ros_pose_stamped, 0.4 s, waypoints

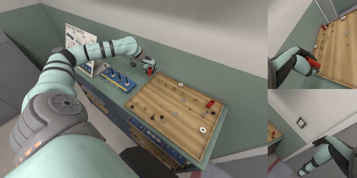R 405 -351 507, 0 0 -100, 100 0 0, 81, tips 13 -10 103, 18 89 104, 3 90 105. L 507 307 143, 1 0 -100, -73 68 -1, 16, tips 13 -24 104, 20 -53 106, 6 -53 105. Base. Head 40 47. Camera 99 52 582, 45 44 -77, 64 -76 -6
right_pose: {position: {x: 0.4054, y: -0.3510, z: 0.5072}, orientation: {x: -0.707, y: -0.707, z: 0.000, w: 0.002}}
right_gripper: {position: 0.0806}
right_thumb: {thumb_x: 0.0126, thumb_y: -0.0104, thumb_z: 0.1033}
right_index: {index_x: 0.0178, index_y: 0.0890, index_z: 0.1043}
right_middle: {middle_x: 0.0034, middle_y: 0.0896, middle_z: 0.1053}
left_pose: {position: {x: 0.5071, y: 0.3073, z: 0.1430}, orientation: {x: -0.398, y: 0.917, z: -0.002, w: 0.004}}
left_gripper: {position: 0.0159}
left_thumb: {thumb_x: 0.0127, thumb_y: -0.0241, thumb_z: 0.1042}
left_index: {index_x: 0.0200, index_y: -0.0525, index_z: 0.1058}
left_middle: {middle_x: 0.0057, middle_y: -0.0528, middle_z: 0.1051}
base: {forward: 0.0000, left: 0.0000, turn_left: 0.000}
head: {pan: 0.701, tilt: 0.819}

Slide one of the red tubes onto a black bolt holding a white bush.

right_pose: {position: {x: 0.4053, y: -0.3506, z: 0.5074}, orientation: {x: -0.707, y: -0.707, z: 0.000, w: 0.002}}
left_pose: {position: {x: 0.4662, y: 0.4439, z: 0.1589}, orientation: {x: -0.402, y: 0.916, z: 0.001, w: 0.001}}
left_gripper: {position: 0.0009}
left_thumb: {thumb_x: 0.0131, thumb_y: -0.0293, thumb_z: 0.1032}
left_index: {index_x: 0.0194, index_y: -0.0485, index_z: 0.1049}
left_middle: {middle_x: 0.0056, middle_y: -0.0512, middle_z: 0.1048}
base: {forward: 0.0001, left: -0.0002, turn_left: 0.000}
